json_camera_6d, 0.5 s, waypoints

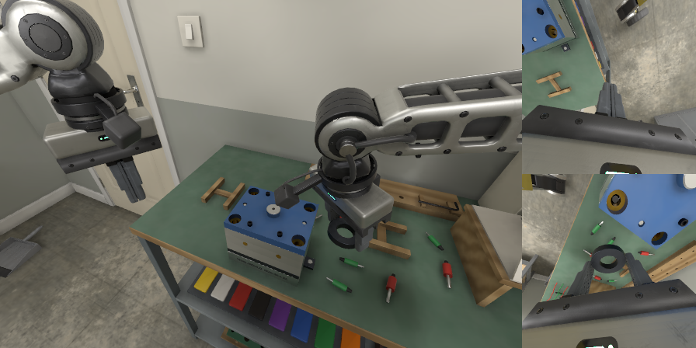R 147 93 366, 28 70 66, -41 -54 74, 57. L -198 29 336, 0 80 60, -82 34 -45, 0. Base. Head 11 36. Camera 445, 0 -80 -59
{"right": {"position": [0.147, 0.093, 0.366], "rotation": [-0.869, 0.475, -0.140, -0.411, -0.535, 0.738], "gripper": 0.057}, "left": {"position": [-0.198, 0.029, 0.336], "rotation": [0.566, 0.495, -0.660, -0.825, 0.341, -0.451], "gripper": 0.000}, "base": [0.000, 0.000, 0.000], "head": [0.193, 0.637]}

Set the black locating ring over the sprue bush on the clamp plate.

{"right": {"position": [0.041, 0.035, 0.390], "rotation": [-0.678, 0.640, -0.362, -0.705, -0.424, 0.569], "gripper": 0.047}, "left": {"position": [-0.198, 0.029, 0.336], "rotation": [0.566, 0.494, -0.660, -0.825, 0.341, -0.451], "gripper": 0.005}, "base": [0.000, 0.000, 0.000], "head": [0.191, 0.637]}
